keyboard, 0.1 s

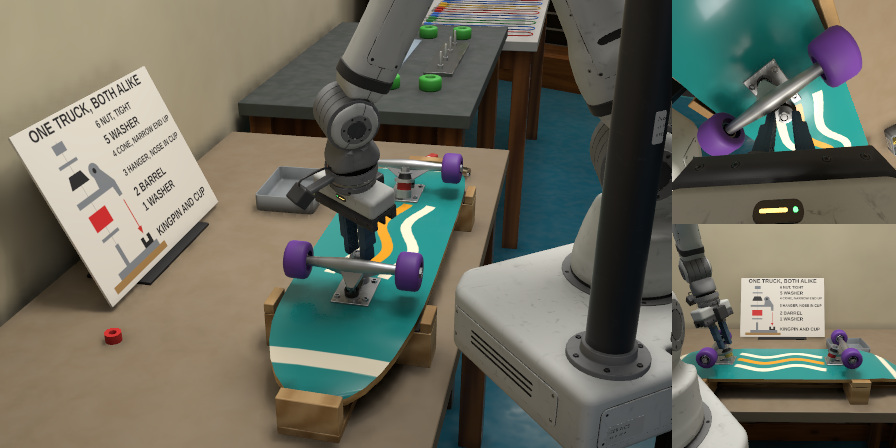R 18 533 1047, 6 97 25, -70 -13 70, 20. Base. Camera 1489, -1 43 90, 100 3 0

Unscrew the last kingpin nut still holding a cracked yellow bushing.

-
